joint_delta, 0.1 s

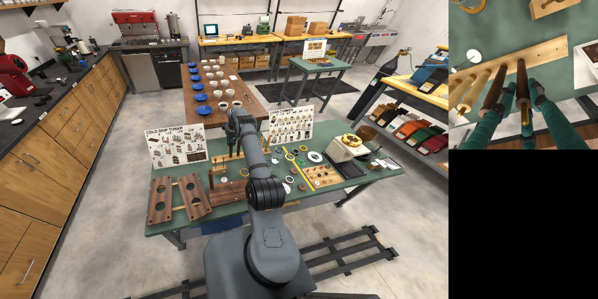R joints 12 -7 73 48 -16 55 -43, 777 -82 166, 21 -3 -98, -40 91 -11, 29. Torso joints 874. Base. Camera 18 150 947, 66 -16 -73, -23 -97 0

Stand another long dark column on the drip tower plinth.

R501499485509498505499486
